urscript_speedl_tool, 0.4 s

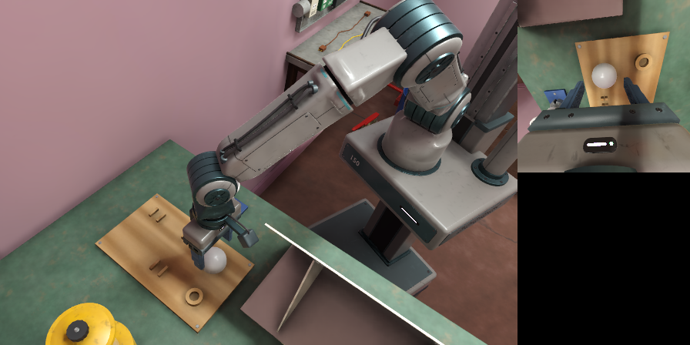R -34 674 375, 1 100 1, -61 1 -80, 74. Camera 738, 6 75 66, 100 -9 0

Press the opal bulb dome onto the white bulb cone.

speedl(in_tool([-0.001, 0.003, 0.040, 0.00, 0.00, 0.00]), a=5)
rq_move(84)
